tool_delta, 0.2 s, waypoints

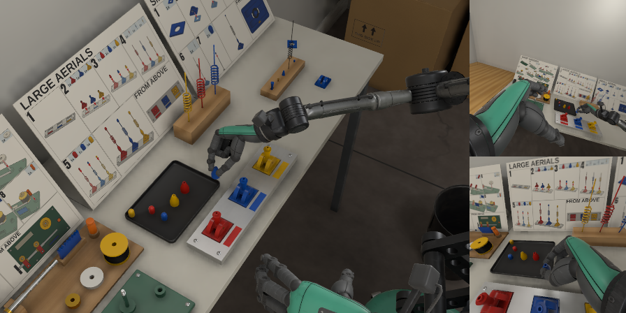R -47 1012 839, -44 75 -49, -75 0 66, 1, tips 15 34 124, 17 56 125, 7 44 67, -9 40 59, -21 40 54. L 99 710 403, -4 57 82, 98 17 -6, 96, tips 15 12 123, 21 -106 124, 4 -106 125, -13 -107 122, -28 -104 102. Base. Camera 1081, 0 76 65, 100 0 0

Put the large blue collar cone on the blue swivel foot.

R514465474500500500499t501512497i502489496m500500499r499501498l500501499 L500500500 B500500500
